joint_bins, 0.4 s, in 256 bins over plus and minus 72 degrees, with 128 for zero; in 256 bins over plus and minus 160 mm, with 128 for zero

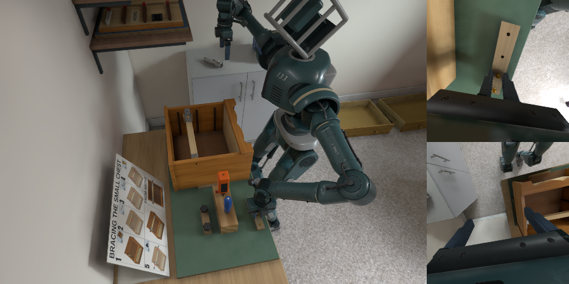R joints 129 71 -87 128 -54 112 -115, 275 -274 1216, -1 0 -100, 0 100 0, 110. L joints 76 90 -118 123 -116 55 -49, 261 394 829, 0 0 -100, -100 0 0, 20. Torso joints 453. Base. Camera 533 853 1850, -12 -66 -75, -98 18 0

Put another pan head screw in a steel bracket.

128 128 128 128 128 128 128 255 128 128 128 128 128 128 128 19 128 128 128 128
